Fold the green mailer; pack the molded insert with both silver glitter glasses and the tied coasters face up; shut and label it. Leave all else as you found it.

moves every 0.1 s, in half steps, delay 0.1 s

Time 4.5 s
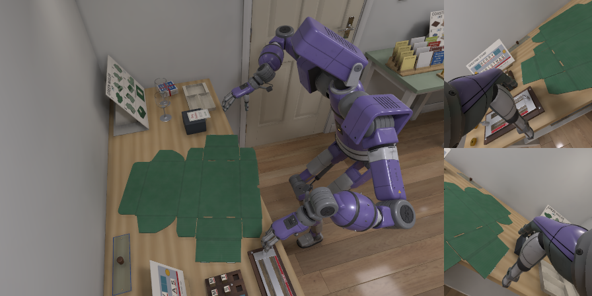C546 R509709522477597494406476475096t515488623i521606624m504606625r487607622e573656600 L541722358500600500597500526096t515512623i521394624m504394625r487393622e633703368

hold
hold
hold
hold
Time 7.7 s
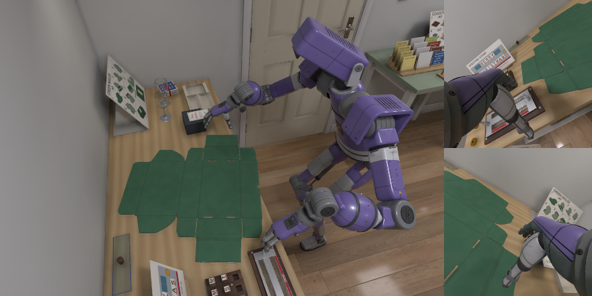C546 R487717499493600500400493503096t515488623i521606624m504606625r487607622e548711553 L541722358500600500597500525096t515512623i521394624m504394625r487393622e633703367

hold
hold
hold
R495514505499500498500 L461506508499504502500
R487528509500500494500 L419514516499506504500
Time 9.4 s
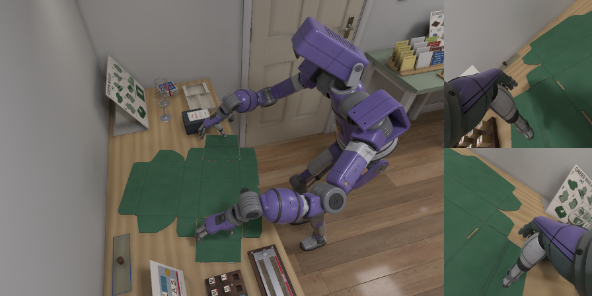C546 R480739504507600500400507502096t515488623i521606624m504606625r487607622e551715553 L483735370494600500600506507096t515512623i521394624m504394625r487393622e581701385

R502524501 L476554498499506489500
L490524499
hold
R500498500
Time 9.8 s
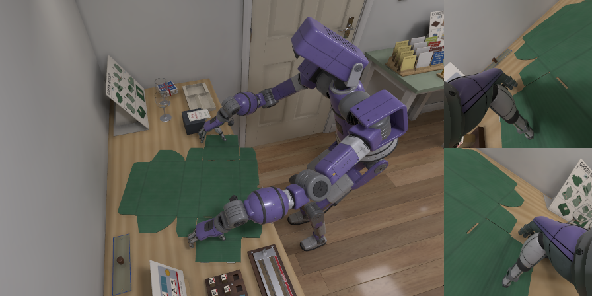C546 R479744504507600500400507502096t515488623i521606624m504606625r487607622e553717553 L477745370501600500600499503096t515512623i521394624m504394625r487393622e570694392

hold
hold
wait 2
R498500501
hold
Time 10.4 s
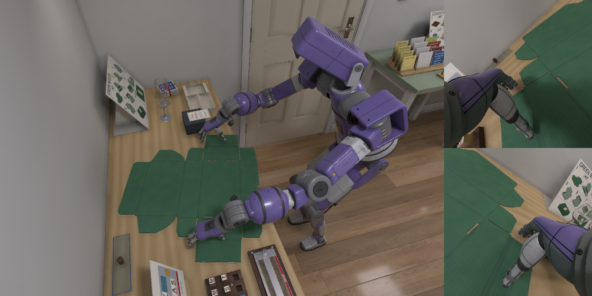C546 R479744504507600500400507502096t515488623i521606624m504606625r487607622e553717553 L477745370500600500600500503096t515512623i521394624m504394625r487393622e571694392

hold
hold
R502508499 L501510502501500496500
R505516497 L503520505500500492500
R507520496 L503518511500502492500
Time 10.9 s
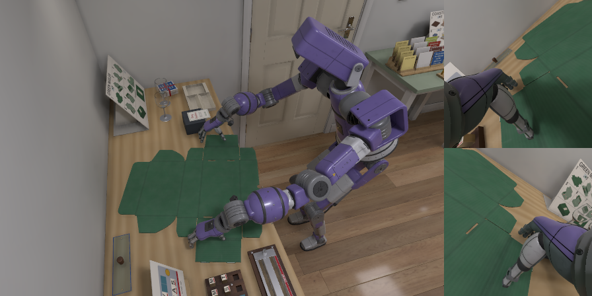C546 R479744504506600500400506502096t515488623i521606624m504606625r487607622e553717553 L477745370501600500600499503096t515512623i521394624m504394625r487393622e570694393

R509516496 L504512516500502494500
R511512497501500498500 L506506522
R512508501 L510504532501502496500
R512504509 L514504539
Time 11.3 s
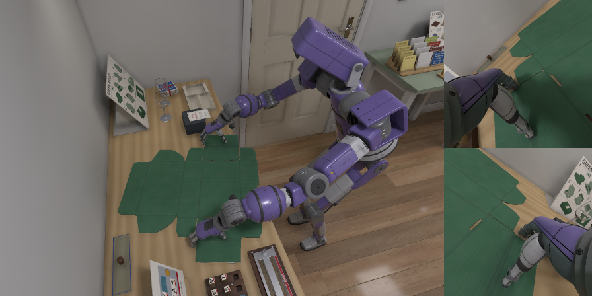C546 R481747503507600500400507502096t515488623i521606624m504606625r487607622e555718553 L478748373505600500600495502096t515512623i521394624m504393625r487393622e570694394

R512502518 L515506543
R512502526 L520506543501502498500
R511502530 L523506537m502502501
R509502536e513494535 L534506526
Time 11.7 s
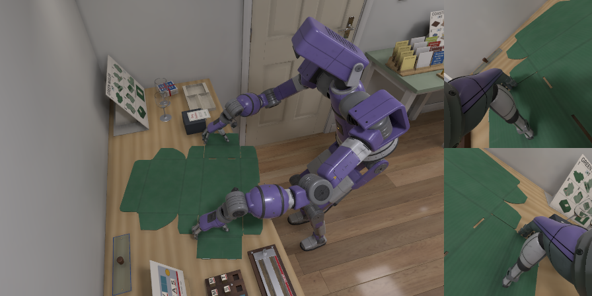C546 R484748506507600500400507502096t515488623i521606624m504607625r487607622e557718557 L481748381505600500600495501096t515512623i521394624m503392625r487393622e575702393

R511502536m500499500e513492537 L543506516501500496500
R512502534500498500500 L556506507501496496500m502505501
R514502526500496500500m499498501 L565506505501492496500m501506501
R514502518501492498500 L572504501501490496500m499514503
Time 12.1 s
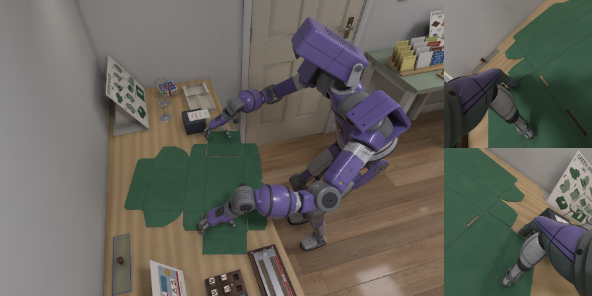C546 R486748513507600500400507502096t515488623i521606624m505607625r487607622e560717564 L487748385505600500600495501096t515512623i521394624m505387624r487393622e584709390

R516502510501488498500m499498501 L579504500501488496500m498516503
R515502506501486498500m499497501 L578508504502486494500m499512502
R516502502499486498500 L577508508502486494500m499510502
R516502500499486498500m500496501 L575508508502486494500
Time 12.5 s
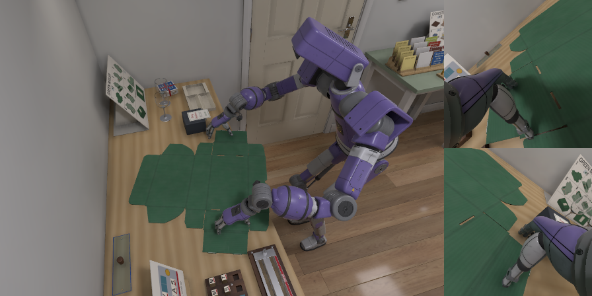C546 R489748516506600501400506495096t515488623i521606624m504608625r487607622e563716569 L502747386505600500600495509096t515512623i521394624m505393625r487393622e598715384

R516502500501486498500 L575508508502486494500m499507502
R517502498501486498500m501496500 L575510508502488494500
R517502498501484498500 L572510509502488494500m499506501
R516502496499484498500 L566510509502488494500
